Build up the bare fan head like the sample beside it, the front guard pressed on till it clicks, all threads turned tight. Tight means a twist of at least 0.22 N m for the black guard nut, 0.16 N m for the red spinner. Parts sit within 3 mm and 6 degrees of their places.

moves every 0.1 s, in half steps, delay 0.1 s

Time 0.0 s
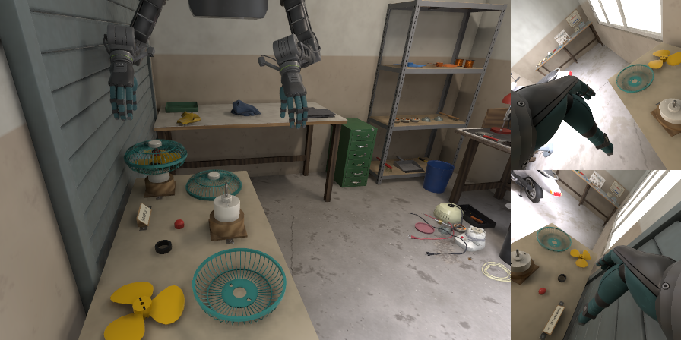C525 R411555466500600500522500402096t515488623i521606624m504606625r487607622e375518574 L528560472500600500479500598096t515512623i521394624m504394625r487393622e555518581

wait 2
Li501500500r500511501
Li502500500m501500500r500542494
Li502500500m502500500r502563467
Lr503551448
Lr503524456
Lr501504478
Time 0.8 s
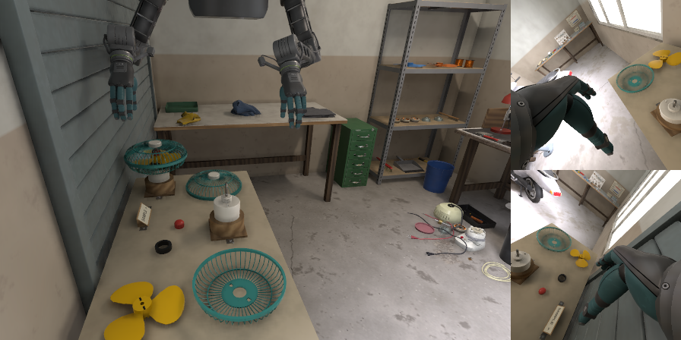C525 R411555466500600500522500402096t515488623i521606624m504606625r487607622e375518574 L528560472500600500479500598096t515512623i523395624m506394625r489457591e555518581

Lr500500492
Lr500499496
R513502521497494499500
R535506556493486498500
R553512584491480497500
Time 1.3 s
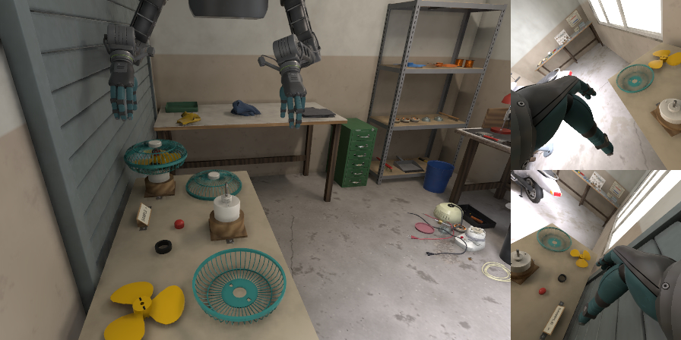C525 R412555467501600499523499403096t515488623i521606624m504606625r487607622e375519575 L528559472500600500479500598096t515512623i523394624m506394625r490460567e555518581

R561514594489476497500
R562512593488476496500
R563512595488476496500
R561512596490476495500
R559512594490474495500
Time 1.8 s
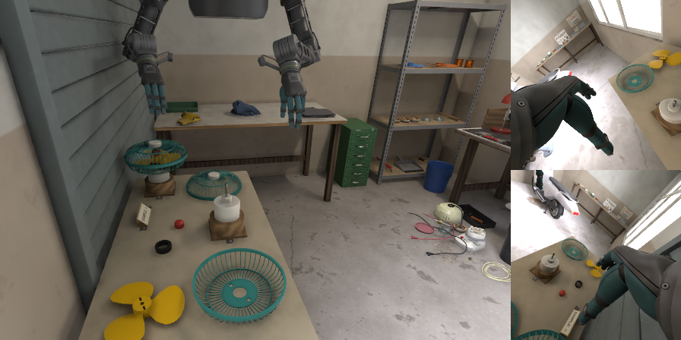C525 R427558490505599489541488410096t515488623i521606624m504606625r487607622e372518596 L528560472500600500479500598096t515512623i523394624m506394625r490460567e555518581

R557512591491476492500
R556512587491478492500
R551510578492480494500
R545508572494480494500
R539508561494484494500
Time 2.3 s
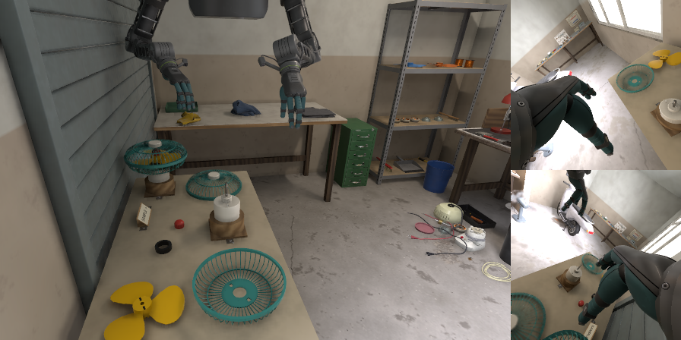C525 R442560512512598482558478421096t515488623i521606624m504606625r487607622e369513612 L528560472500600500479500598096t515512623i523394624m506394625r490460567e555518581

R532508553496486495500
R525506536497490497500
hold
hold
hold
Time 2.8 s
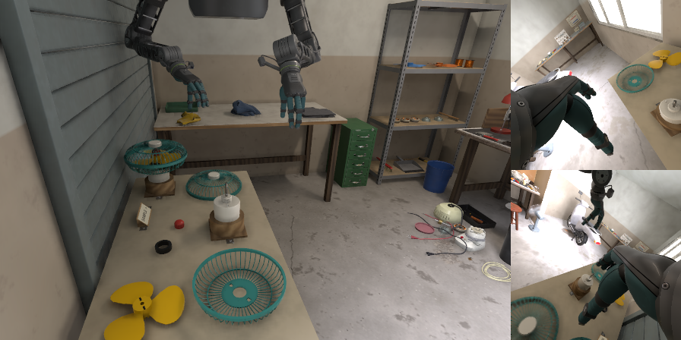C525 R449562523518596480565473429096t515488623i521606624m504606625r487607622e367509618 L528560472500600500479500598096t515512623i523394624m506394625r490460567e555518581

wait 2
B501500499
B505500494
B512500484
B522500472
R499498498 B531501460
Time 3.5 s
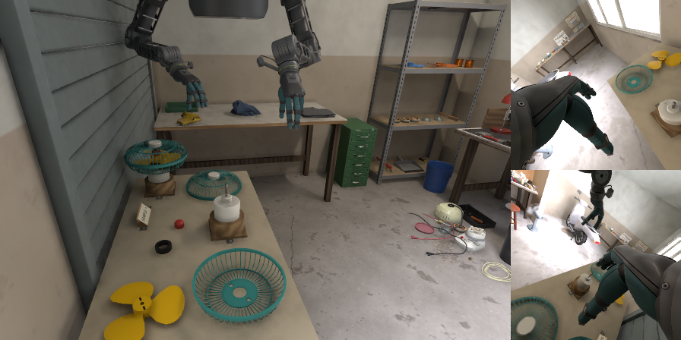C525 R448562522518596480563473427096t515488623i521606624m504606625r487607622e367509617 L525560469500600500481500598096t515512623i523394624m506394625r490460567e555518578

B540502450
B547503441
B554506433
B559509426
B563513421
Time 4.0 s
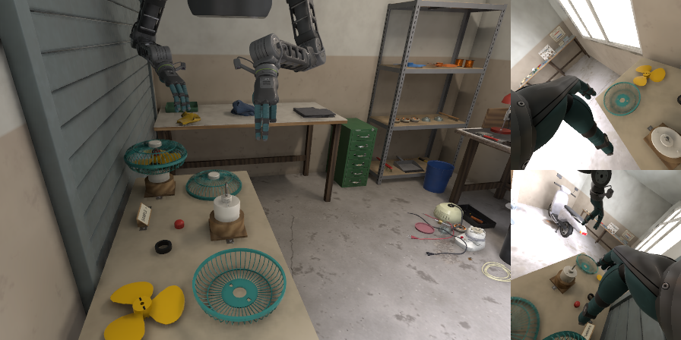C525 R436561507514596477549473417096t515488623i521606624m504606625r487607622e374509616 L502560441500600500499500600096t515512623i523394624m506394625r490460567e552518542

B566517418
B566522417
B564526417
B561528419
B557530422
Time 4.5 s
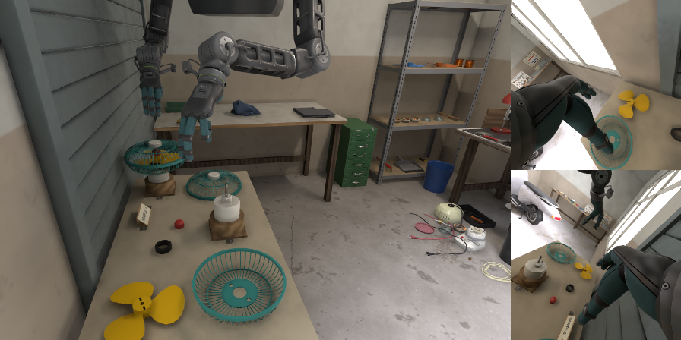C525 R422561488507596474523473406096t515488623i521606624m504606625r487607622e393509610 L466559405500600500528500596096t515512623i523394624m506394625r490460567e542518488

B550531427
B543531433
B536528442
B530525451
B522520461
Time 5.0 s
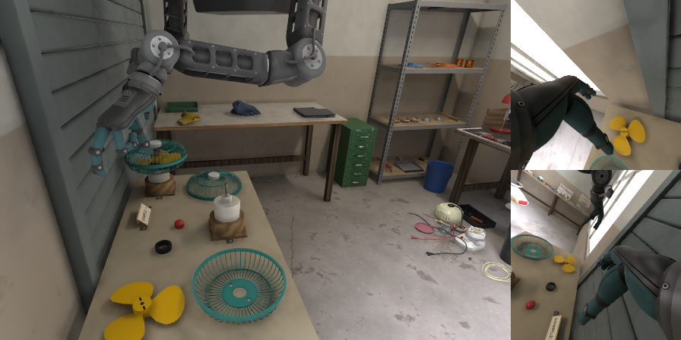C525 R412561476500596473498473404096t515488623i521606624m504606625r487607622e416509602 L434560385500600500551500586096t515512623i523394624m506394625r490460567e529518447

B515515472
B508509484
hold
hold
hold
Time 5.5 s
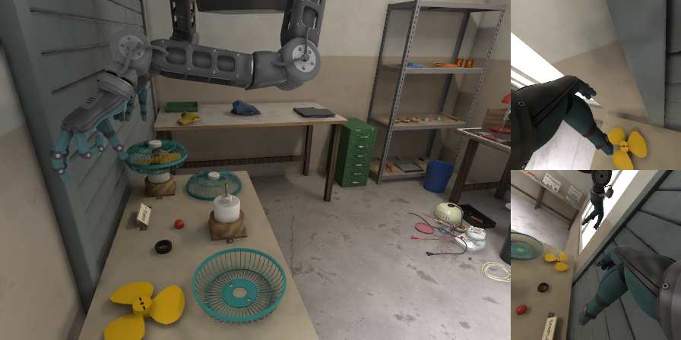C525 R410561473497596473490473404096t515488623i521606624m504606625r487607622e425509598 L424559381500600500559500581096t515512623i523394624m506394625r490460567e524518434

hold
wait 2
R500502500 L500502500
R500512500e500512500 L500512500e500512500
R500528500e500530500 L500528500e500530500
R500544500e500544500 L501546502e500544500
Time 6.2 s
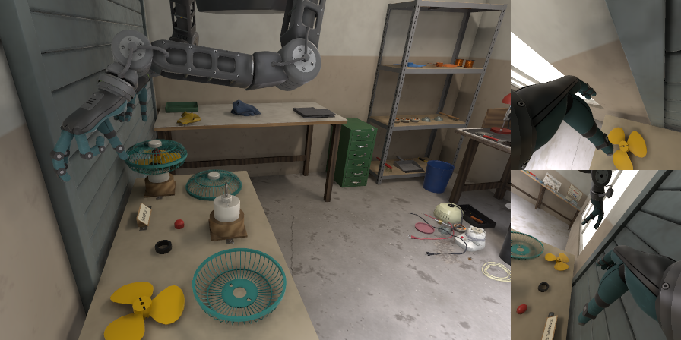C525 R410562474497596473490473404096t515488623i521606624m504606625r487607622e425510598 L424560381500600500559500581096t515512623i523394624m506394625r490460567e524519434

R500554500e499548498 L500554500e501546502
R500556500e499546498 L500556500e499546503
R500548500e500544500 L500548500e501544502
R500542500e500544500 L500542500e500544500
R500542500e500544500 L500540500e500544500
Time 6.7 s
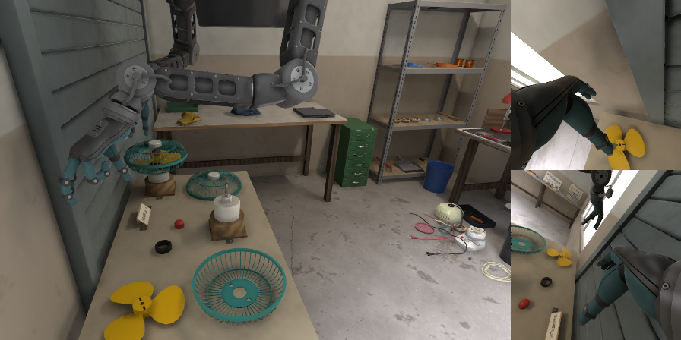C525 R410575474497596473490473404096t515488623i521606624m504606625r487607622e425521598 L424573381500600500559500581096t515512623i523394624m506394625r490460567e524530434

R500544500e500544500 L500542500e500544500
R500540500e501542502 L500538500e499542498
R500526500e501538502 L500526500e501538496
hold
L500502500
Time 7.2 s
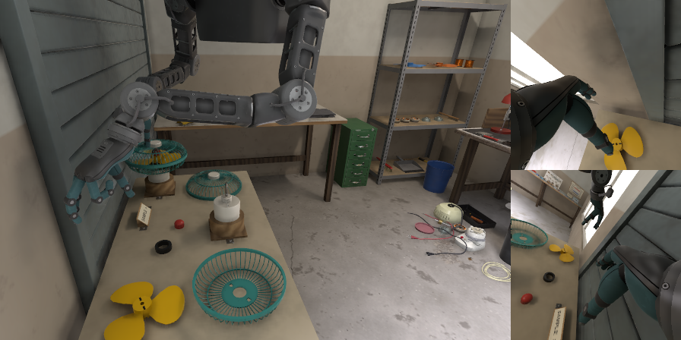C525 R410585474497596473490473404096t515488623i521606624m504606625r487607622e425532598 L424583381500600500559500581096t515512623i523394624m506394625r490460567e524541434

R500500500
hold
L500502500
L503504501500502500500t500492501i500511501m500508500
L515514506502508499500t500488501i500515501m500512500
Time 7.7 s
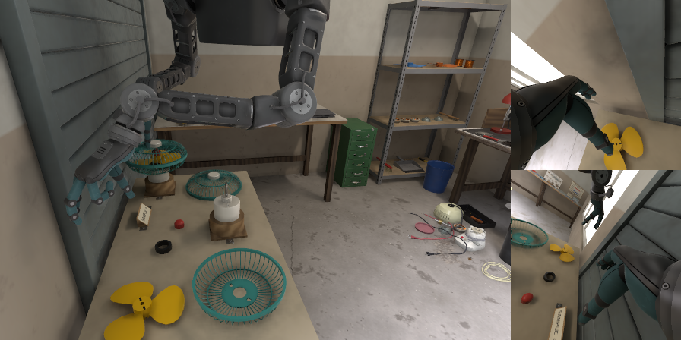C525 R410585474497596473490473404096t515488623i521606624m504606625r487607622e425533598 L424583381500600500559500581096t515512623i523395624m506394625r490460567e524542434

L532528513507518496500t500487501i501513500m500512500
L554544522511536490500t500488500i501511500m500512500
L566556529514556485500t500487500i500512500m500512500
L574566532514570479500t500487500i500513500m500512500
L572564533515576476500t500489500i500505500m500511500
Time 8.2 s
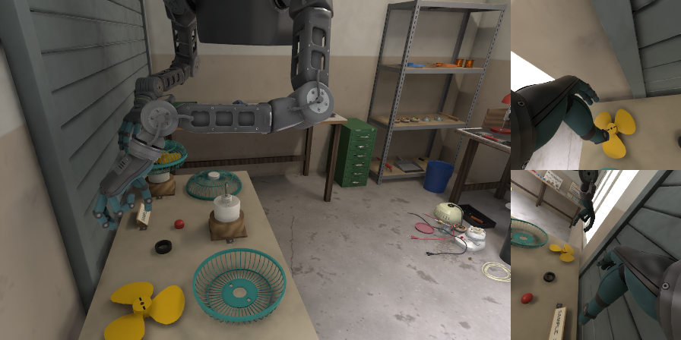C525 R410585474497596473490473404096t515488623i521606624m504606625r487607622e425533598 L436593386509599506580489559060t515491624i524418625m506414625r490460567e534541432

L570562532512578473500t500496500i500504500m500505500
L570562534510580472500t500497500m500504500
L569564538505580471500t500495499i500504499m500503499r500500499
L572564539501578472500t500501500i500501500m500501500
L578568539497574472500t500499500m500501500
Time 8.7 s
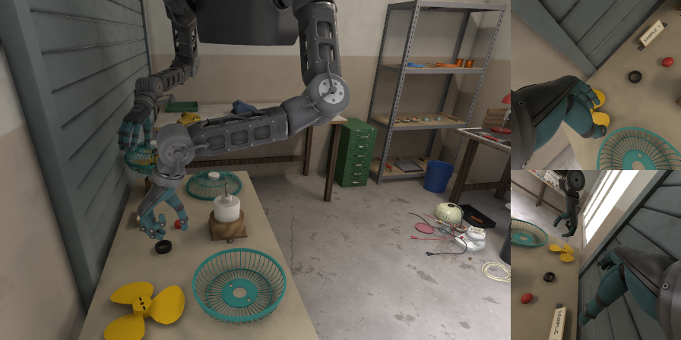C525 R410585474497596473490473404096t515488623i521606624m504606625r487607622e425533598 L455609395536593497593464494043t515482624i524425625m506424625r490460566e541536424

L576570538494564477500t500501500
L561570532495544485500
L544564523497524492500
L523548511
L509532503
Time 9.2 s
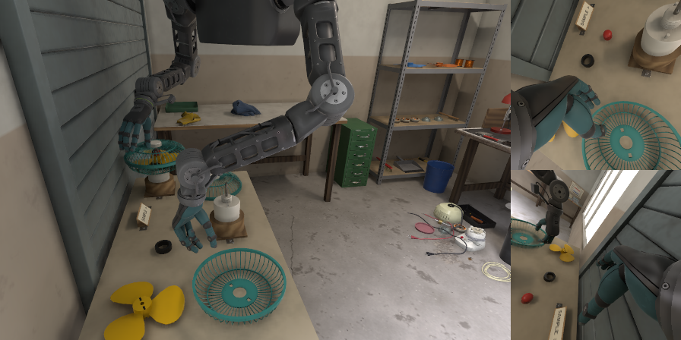C525 R410585474497596473490473404096t515488623i521606624m504606625r487607622e425533598 L471626402544587477577450459044t515483624i524424625m506424625r490460566e545536425

L503516501500500500500
hold
hold
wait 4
L491512499t500495500i500505500m501505500
L483526499
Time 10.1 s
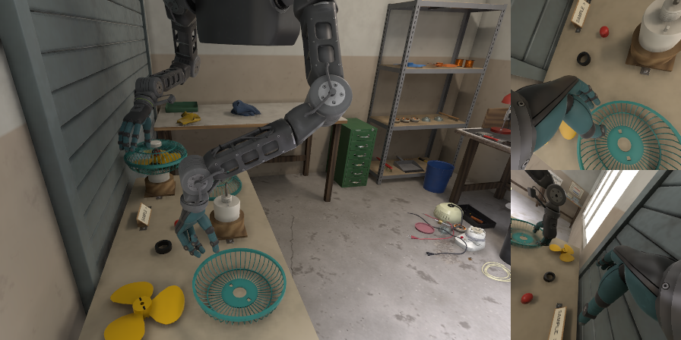C525 R410585474497596473490473404096t515488623i521606624m504606625r487607622e425533598 L472629402544587477576450459044t515483624i524424625m506424625r490460566e544537426

L480542502i500505500m500505500
L484554501t500496500i500503500m500503500
L490556501t500496499i500503499m500502499
L494550500t501480495i499510498m500509497r500500498
L498538501t500495499i500503499m500503499r499500500
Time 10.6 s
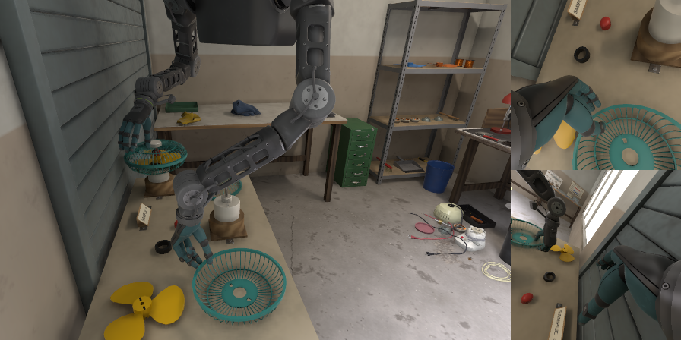C525 R410585474497596473490473404096t515488623i521606624m504606625r487607622e425533598 L468640403544587477576450459031t515476624i524431625m506430625r490460566e535540429

L498526501t501484496i499508498m499508498r500500498
L500512500t499511503i501494501m500495502r500500501
hold
Lr500500502
L500500500t500504501i500498501
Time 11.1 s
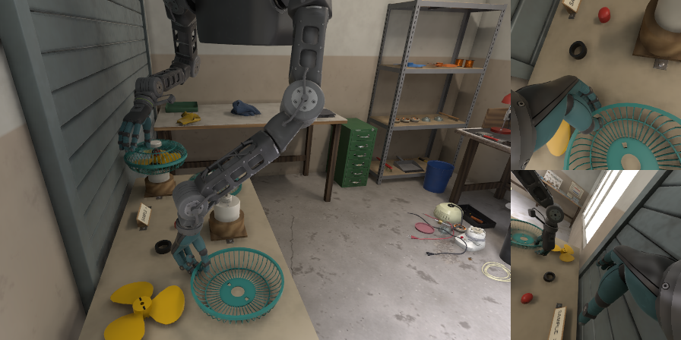C525 R410585474497596473490473404096t515488623i521606624m504606625r487607622e425533598 L468646403544587477577450459024t515472624i524433625m506433625r490460565e530541431

hold
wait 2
Lt500493500i500506500m500505500
hold
Lt500494500i500506500m500505500
Lt500495500i500506500m500505500
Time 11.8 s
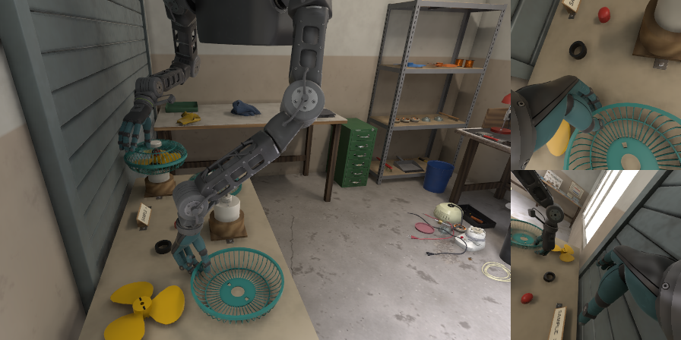C525 R410585474497596473490473404096t515488623i521606624m504606625r487607622e425533598 L468646403544587477577450459020t515470625i524436626m506435625r490460566e530541431

Lt500495500i500506500m500505500
Lt500495500i500506500m500505500
Lt500495500i500506500m500505500
Lt500495500i500506500m500505500
Lt500495500i500506500m500505500
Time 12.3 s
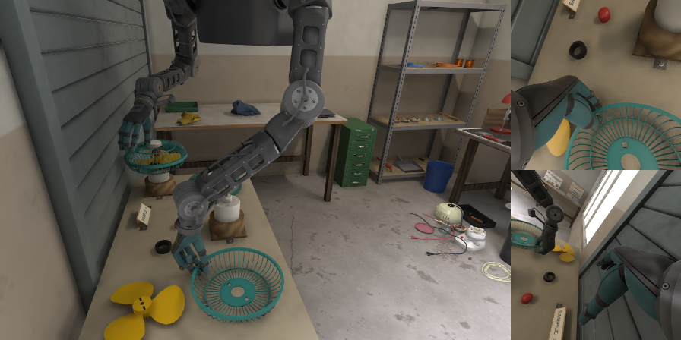C525 R410585474497596473490473404096t515488623i521606624m504606625r487607622e425533598 L468646403544587477577450459005t515463625i524444626m506442625r490460566e530541431

Lt500498500i500502499m500505500
Lt500497499i499503499m500503500
Lt502478491i496513495m499508495r500500498
Lt505460478i495519490m498516489r500500497
Lt509450466i493525486m498522485
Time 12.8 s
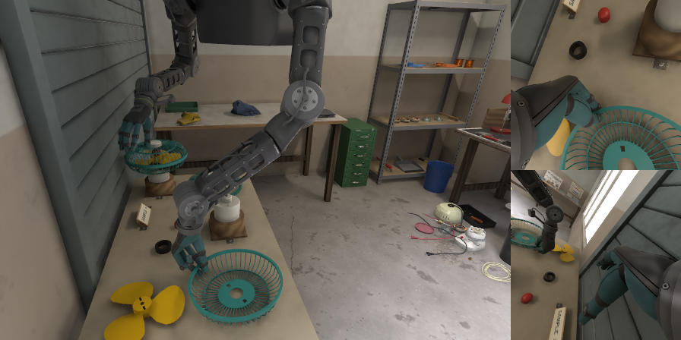C525 R410585474497596473490473404096t515488623i521606624m504606625r487607622e425533598 L468646403544587477577450459000t514461624i523449626m506447625r490460565e530541431

L498490501r500500497
L497472503t510454468r500500497
L496452518500502500500
L494434544500506500500m498522485r500500497
L495424569500510500500
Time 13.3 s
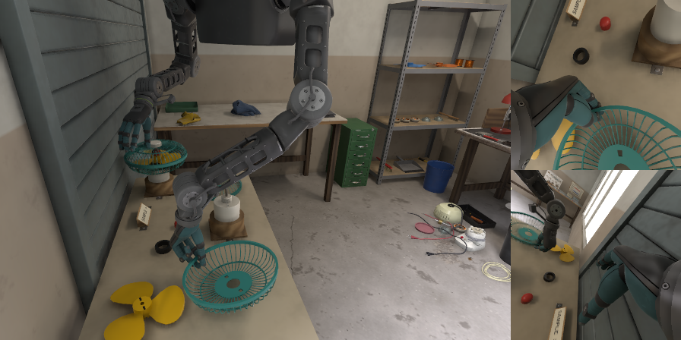C525 R410585474497596473490473404096t515488623i521606624m504606625r487607622e425533598 L467639405543587477577451458000t514458624i524449626m506447624r490460561e534540430

L496422583501516502500
L498422589503520503500r500499498
L499422593503524503500
L504424594503526503500
L505428593505528503500r500499498
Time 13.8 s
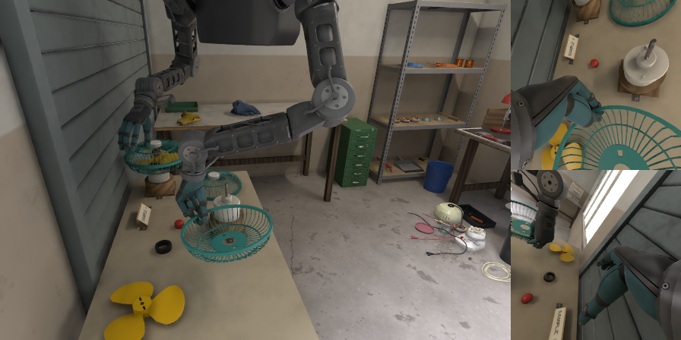C525 R410585474497596473490473404096t515488623i521606624m504606625r487607622e425533598 L466619427536589471570453445000t514458624i524449626m506447624r490459558e548539430

L506430595505528503500
L505432597505528503500
L506440601504528501500
L505448606504528501500
L501460611503526503500
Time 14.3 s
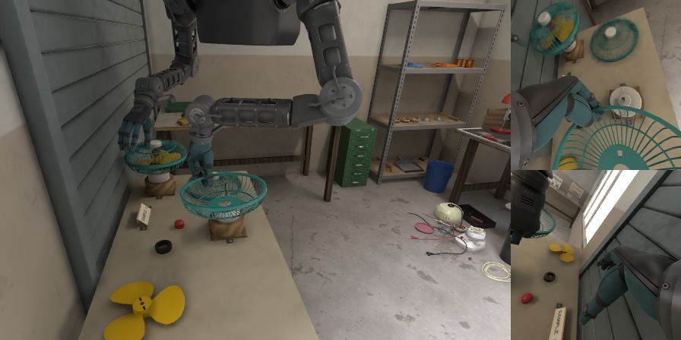C525 R410585474497596473490473404096t515488623i521606624m504606625r487607622e425533598 L468602452526591466555458428000t514458624i524449626m506447624r490458556e553539431

L500474614503522503500
L496488609503518501500
L492496595502512499500
L491502575502506499500
L492504551
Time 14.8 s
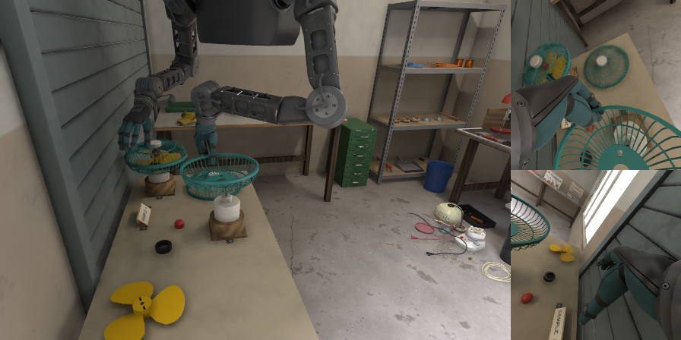C525 R410585474497596474490473404096t515488623i521606624m504606625r487607622e425533598 L466598479518592465543461419000t514458624i524449626m506447624r490458556e548544438

L494504527
L497502511
hold
hold
hold
hold
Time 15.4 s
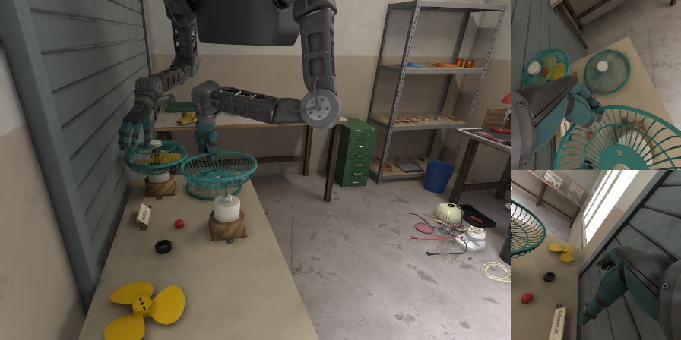C525 R410585474497596473490473404096t515488623i521606624m504606625r487607622e425533598 L465599484518592466543461418000t514458624i524449626m506447624r490458556e545546442

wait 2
L501518497498492501500
L503538495499482503500
L504554494499478503500t511455469i493525486r500499500
L503558497501482502500
L502548499501488502500
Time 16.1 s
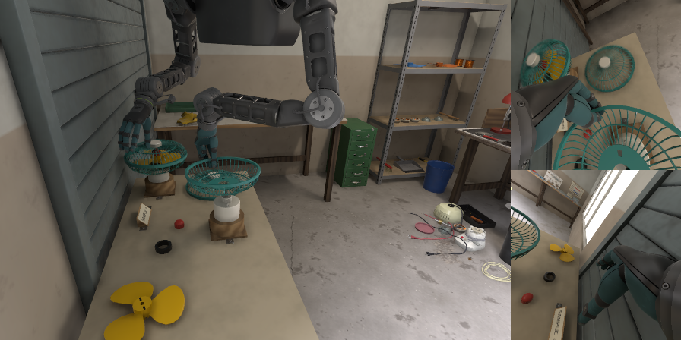C525 R410585474497596473490473404096t515488623i521606624m504606625r487607622e425533598 L466605483520592468551462423000t514458624i524449626m506447624r490458556e548546444

L500532500
L500516500498500501500
hold
L500500500
hold
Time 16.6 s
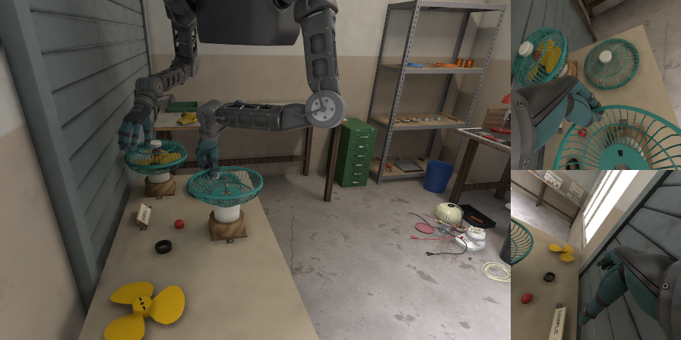C525 R410585474497596473490473404096t515488623i521606624m504606625r487607622e425533598 L466613483521593469555462426000t514458624i523449626m506447624r490457556e549546446

hold
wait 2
L497508503499500496500
L496514506498502494500
L496516506496502495500
L499514503
